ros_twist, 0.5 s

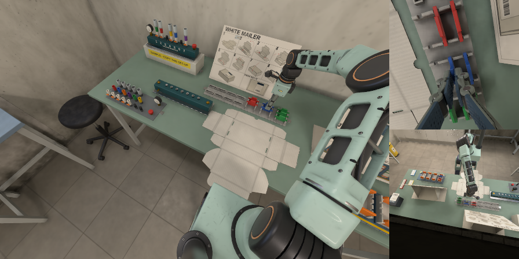R 647 70 54, -1 -1 -100, 100 -1 -1, 5. Base. Camera -21 168 703, 45 25 -86, 48 -88 0

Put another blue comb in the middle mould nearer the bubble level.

twist: {linear: {x: -0.001, y: -0.002, z: 0.041}, angular: {x: 0.00, y: 0.00, z: 0.00}}
gripper: {position: 0.000}
cmd_vel: {linear: {x: 0.000, y: 0.000}, angular: {z: 0.000}}
